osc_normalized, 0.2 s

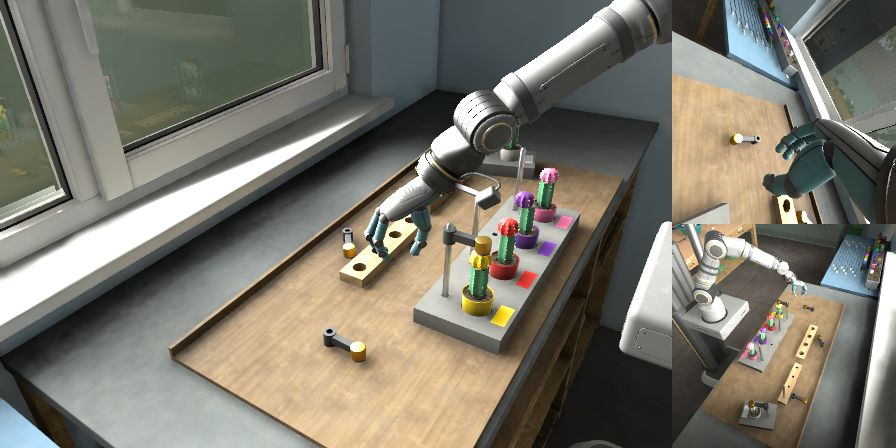R 470 297 171, 6 -8 -100, 78 63 0, 30, tips 13 18 104, 20 60 105, 5 61 104. Base. Camera 149 877 615, 51 -69 -52, -82 -57 -5

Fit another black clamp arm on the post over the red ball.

[0.070, 0.102, -0.067, 0.019, 0.013, 0.202, 0.39, 0.000, 0.011, 0.002, 0.000, 0.000, 0.000, 0.000, -0.001, 0.006, 0.000, 0.000, 0.000]
